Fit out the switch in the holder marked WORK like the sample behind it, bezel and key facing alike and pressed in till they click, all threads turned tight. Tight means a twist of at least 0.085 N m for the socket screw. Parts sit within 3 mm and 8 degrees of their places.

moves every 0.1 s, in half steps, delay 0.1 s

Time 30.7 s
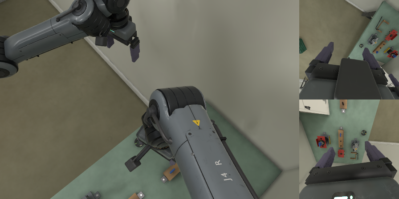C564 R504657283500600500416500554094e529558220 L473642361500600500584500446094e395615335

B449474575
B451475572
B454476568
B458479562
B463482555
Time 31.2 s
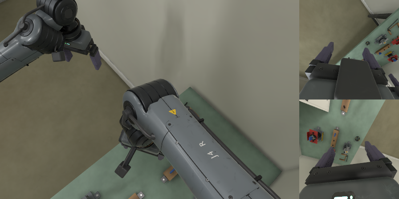C564 R494657283500600500404500528094e536558230 L443642349500600500596500472094e375615303

B469485546
B477489534
B485493523
B494498511
hold
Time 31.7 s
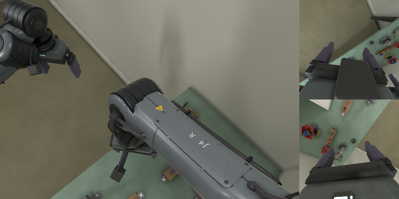C564 R489657282500600500401500515094e538558236 L429642341500600500599500485094e368615283

hold
hold
hold
hold
R531514508500508500460
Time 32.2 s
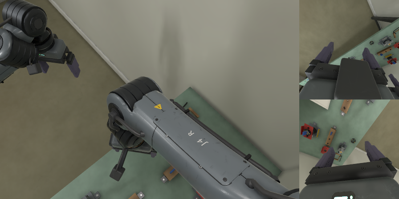C564 R489656283500600500401500515094e538558237 L429642341500600500599500485094e367615283

R564528517500516500460
R582536520500522500460
R588540523500524500500
R592542524500524500460
R594542525500524500466
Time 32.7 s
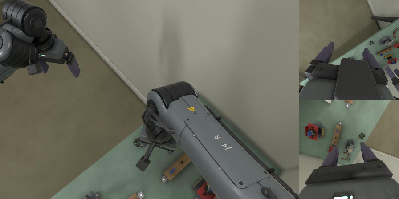C564 R508665288500600499405500532061e538559232 L429642341500600500599500485094e367615283

R594544525503524499500
R592544524503524499500
R590544523500524500500e494508530
R589544525500524500500e491514537
R591544526501524498500
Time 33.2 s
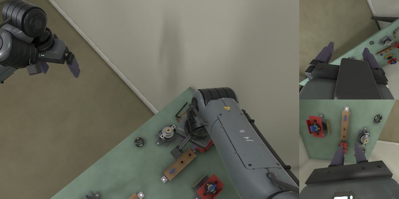C564 R534678295499600500415500553034e537562236 L429642341500600500599500485094e367615283

R589550521501526498500
R587552524501524498500
R583552523501524498500
R567550516500520500500
R546544510500516500500
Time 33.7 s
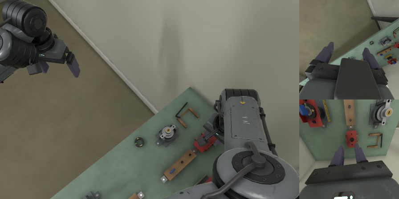C564 R557692302500600500430500571034e531572250 L429642341500600500599500485094e367615283

R523526507
R507508503
hold
hold
hold
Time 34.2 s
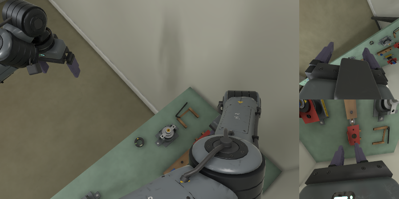C564 R562696303500600500433500574034e526579257 L429642341500600500599500485094e367615283

hold
Re499512493
Re497522490
R501502498e495522491
Re493516495
Re491518494
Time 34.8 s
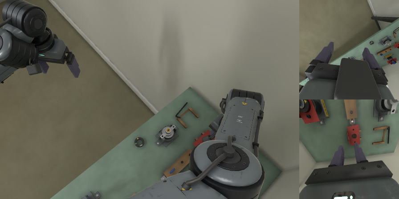C564 R562696303500600500433500574034e526583255 L429642341500600500599500485094e367615283

Re491520494
R501500498500502500500e494518493
Re494516493
Re493516495
Re493516495
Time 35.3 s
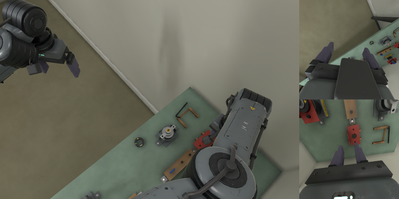C564 R562696303500600500434500575034e524587254 L429642341500600500599500485094e367615283

Re493516495
R500500500e493516495
Re493516495
hold
Re492516493
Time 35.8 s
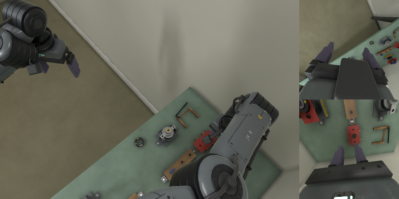C564 R562696303500600500434500575034e522592252 L429642341500600500599500485094e367615283

hold
Re493518491
Re491520490
Re491520490
Re491520490
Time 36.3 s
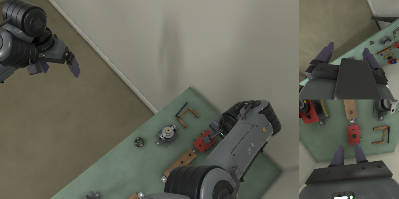C564 R562696303500600500434500575034e520596250 L429642341500600500599500485094e367615283

Re489520489
Re487520488
Re487522488
Re485524490
Re482526491
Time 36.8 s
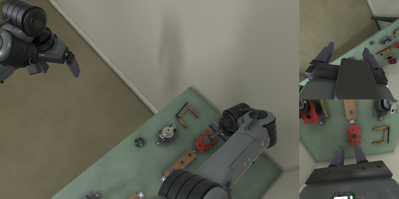C564 R562696303500600500434500575034e517602247 L429642341500600500599500485094e367615283

Re480526490
Re481524493
hold
hold
hold
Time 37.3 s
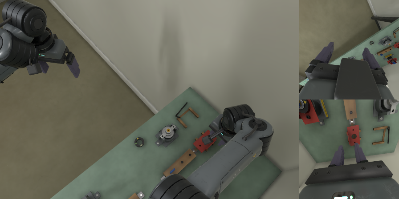C564 R562696303500600500434500575034e513608246 L429642341500600500599500485094e367615283

Re494508498
Re482520497
Re472530495
Re467532497
Re464532498
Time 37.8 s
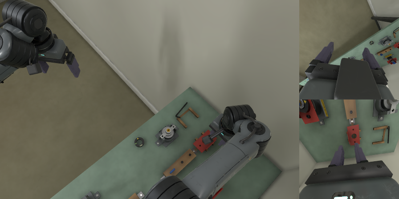C564 R562696303500600500434500575034e510611245 L429642341500600500599500485094e367615283

Re463528500
Re465526501
Re466522504
Re468520504
Re477514504
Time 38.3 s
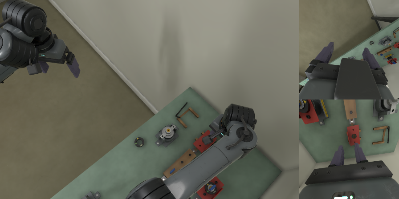C564 R562696303499600500434499575034e500619245 L429642341500600500599500485094e367615283

hold
hold
hold
hold
R500504500 L500504500
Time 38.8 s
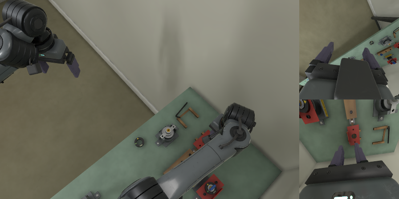C564 R562696303500600500434500575034e497621246 L429642341500600500599500485094e367615283

R501514498e498514499 L500514500e500514500
R500530500e498534499 L500530500e500532500
R498544499e498544499 L498544499e500544500
R500550500e500542500 L500548500e499544497
R500546500e502540501 L500546500e499542497
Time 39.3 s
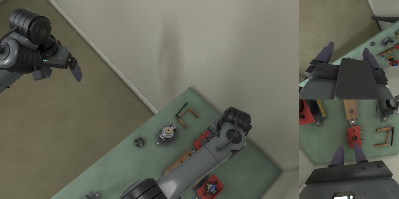C564 R562704303500600500434500575034e497626246 L428650341500600500599500485094e367621282

R500536500e498542499 L500538500e499540502
R500520500e496534499 L500522500e500528504
hold
hold
hold
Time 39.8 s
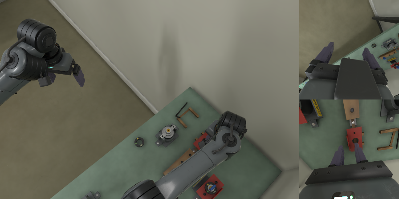C564 R562710303500600500434500575034e497635246 L429656341500600500599500485094e367630283

hold
hold
R503522499500500500484
R504544500
R503542499
R502528501
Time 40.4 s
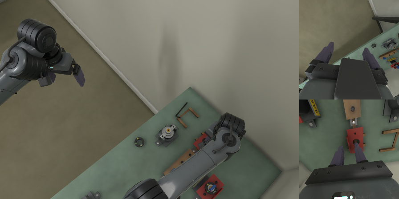C564 R562716303500600500434500575034e499634247 L429656341500600500599500485094e367630283

R500516500
hold
hold
R500500500498500499482
R500500500
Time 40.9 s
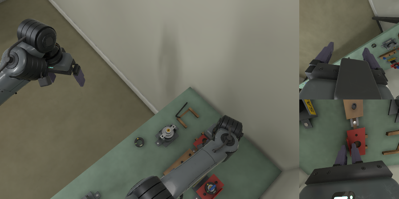C564 R562719303500600500434500575018e500632247 L429657341500600500599500485094e367630283

hold
hold
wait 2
R493466501
R481436505
R453430509
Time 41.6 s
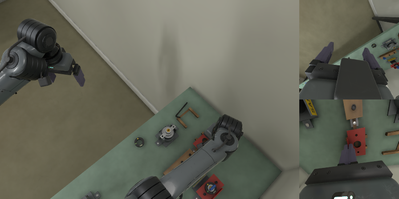C564 R562716303500600499434501575002e499634247 L429656341500600500599500485094e367630283

R426436511
R408448515
R401464516
R396476516
R396488516502500501500
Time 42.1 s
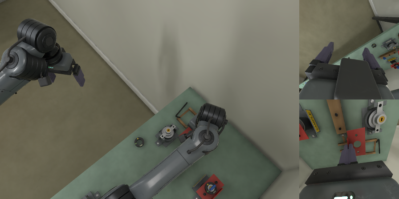C564 R542701306501600500434501575002e479644243 L428657341500600500599500485094e367630283

R414506515
R437518511
R467512506
hold
hold
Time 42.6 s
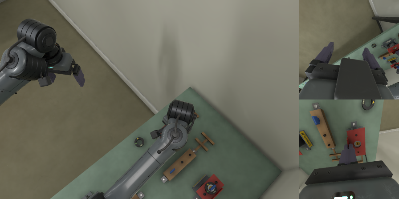C564 R522702309501600500434500575002e467648239 L428657341500600500599500485094e367630283

hold
R501504503
R501508503500502500500
R502510501
R500512500
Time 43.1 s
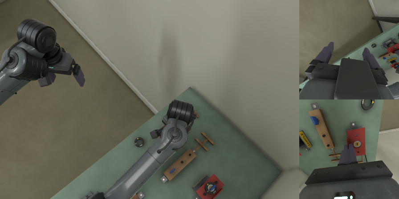C564 R522703309500600500434500575002e467648239 L429657341500600500599500485094e367630283

R500516500
R500518500500500500512
R503512499
hold
R500502500
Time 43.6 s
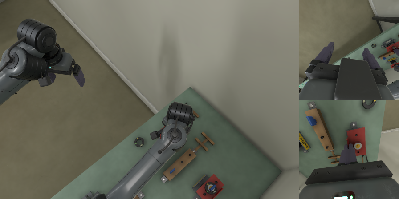C564 R522707309500600500434500576002e469648238 L429657341500600500599500485094e367630283

hold
hold
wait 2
R503482497500484500500
R507466494500464500508
R516472487500438500500
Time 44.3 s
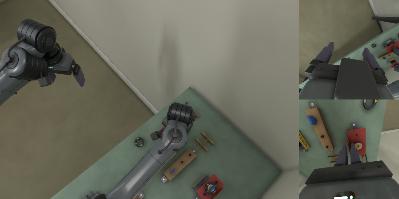C564 R522705309500600500431500572014e468648238 L428657341500600500599500485094e367630283

R524488477500414500500
R528496473500402500500
R529500471498400499500
R528504473498400499500
R528506473500400500500
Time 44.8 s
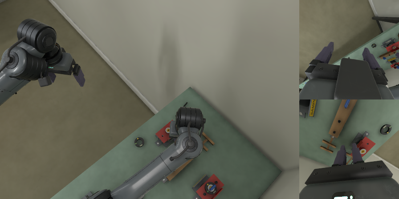C564 R529702303500600500400500501022e470647241 L429657341500600500599500485094e367630283

R528510474499400502500
R526514474497400501500
R525516476500400500500e533494483
R524520477500400500500e526498474
R519526480500402500500e529496471
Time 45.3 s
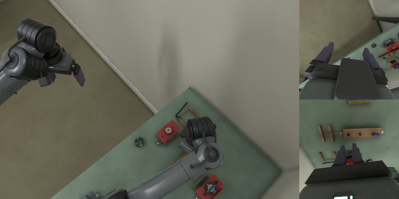C564 R537705296500600500443500418022e479645241 L429656342500600500599500485094e367630283

R515528484500406500500e541492467
R510526491500426500500e544488470
R504520495500448500500
R501510498502472501500
hold
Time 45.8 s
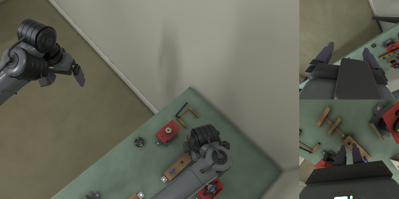C564 R540711292500600499516499401022e489642233 L429657341500600500599500485094e367630283

hold
R499500502
R499504502500502500495
R499520502
R498536499
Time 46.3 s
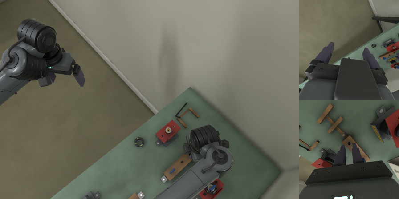C564 R540712292500600500519500402022e490642232 L429657341500600500599500485094e367630283

R498536499
R500526500
R502512501
hold
R500500500
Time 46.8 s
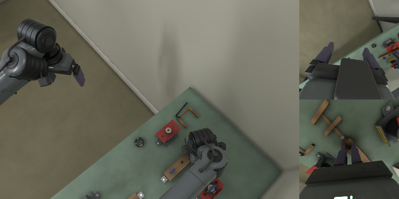C564 R540720292500600500519500402017e493641230 L429656341500600500599500485094e367630283

R500500500500500500483
hold
R500500500
hold
hold
hold
